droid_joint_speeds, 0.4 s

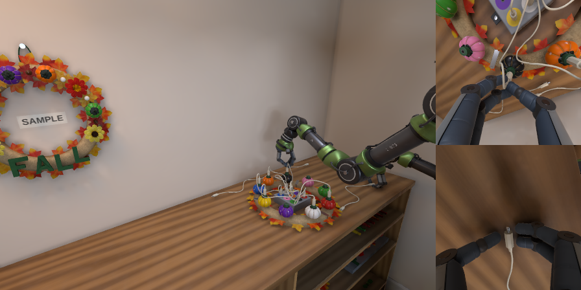R joints -4 -17 123 -20 -68 -150, 417 -236 0, 3 -1 -100, -91 42 -4, 21, tips 0 -20 129, 12 18 130, -12 18 130. L joints -7 34 83 -22 -94 -128, 681 165 135, -3 -19 -98, 66 74 -16, 0, tips 0 4 144, 12 -9 147, -12 1 143. Torso joints 613. Base. Camera -89 1071 630, 81 -50 -31, -53 -85 -3

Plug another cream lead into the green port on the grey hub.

[0.00, 0.01, -0.01, 0.00, 0.00, 0.00, 0.95, 0.000, 0.011, -0.002, 0.000, -0.011, -0.002, 0.000, -0.011, -0.001, 0.00, -0.03, -0.07, 0.00, 0.09, 0.04, 1.00, 0.000, 0.000, 0.000, 0.000, 0.000, 0.000, 0.000, 0.000, 0.000, -0.001, 0.000, 0.000, 0.000]
